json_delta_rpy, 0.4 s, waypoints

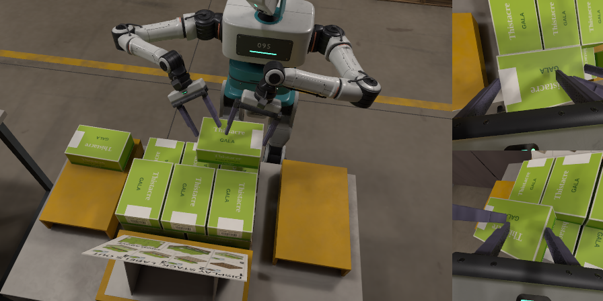R 450 -152 1082, 40 53 -74, 25 -85 -47, 81. L 456 -10 1079, 28 -23 -93, 2 -97 25, 128. Base. Camera 1201 43 2068, -56 -9 -82, -18 98 1

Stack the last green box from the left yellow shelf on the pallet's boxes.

{"right": {"position": {"x": 2.8, "y": 16.3, "z": -63.5}, "rotation": {"roll": 3.1, "pitch": -0.3, "yaw": 1.5}, "grip": 0.60}, "left": {"position": {"x": 4.0, "y": -12.3, "z": -61.6}, "rotation": {"roll": -3.2, "pitch": -0.4, "yaw": 0.0}, "grip": 0.99}, "base": {"forward": 0.1, "left": 0.0, "turn_left": 0.0}}
